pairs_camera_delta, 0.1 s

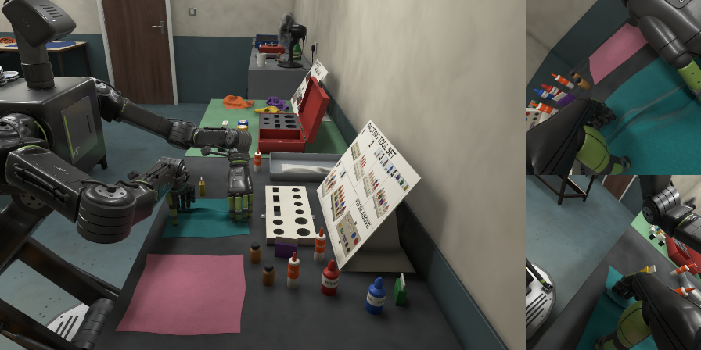R -260 116 1124, -2 90 44, -6 -44 89, 80, tips 15 -1 124, 21 95 125, 4 94 125, -12 95 122, -28 96 106. L -84 114 1137, 0 90 44, -6 -44 89, 65, tips 15 -7 124, 21 -87 126, 4 -86 125, -12 -88 122, -28 -90 109. Base. Camera 620, 2 -90 -44

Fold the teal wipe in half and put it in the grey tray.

R: position x=+0 y=+2 z=+1 thumb thumb_x=+0 thumb_y=+0 thumb_z=+0 index index_x=+0 index_y=+0 index_z=+0 middle middle_x=+0 middle_y=+0 middle_z=+0 ring ring_x=+0 ring_y=+0 ring_z=+0 | L: position x=+0 y=+1 z=+1 grip=+1 thumb thumb_x=+0 thumb_y=+0 thumb_z=+0 index index_x=+0 index_y=+0 index_z=+0 ring ring_x=+0 ring_y=+0 ring_z=+0 little little_x=+0 little_y=+0 little_z=+0 | base forward=+0 left=+0 turn_left=+0.0
